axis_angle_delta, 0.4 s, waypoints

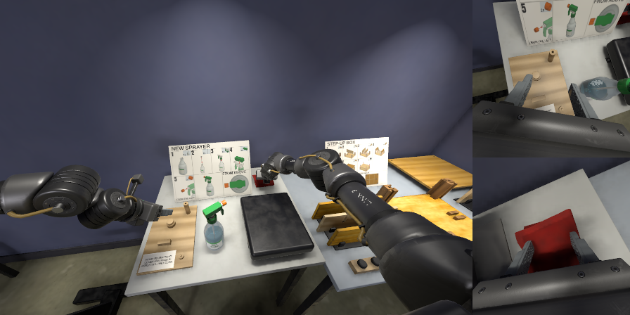R 780 -342 850, 58 -16 -80, -26 -96 0, 66. L 538 166 1026, 51 -30 -81, -50 -87 0, 66. Base. Camera 135 -20 1509, 79 -18 -58, -23 -97 0

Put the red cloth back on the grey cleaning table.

right position: 0.0 0.0 0.7; rotation: 0.28 0.31 0.91 0.1; gripper: 6.6
left position: 0.0 0.0 0.0
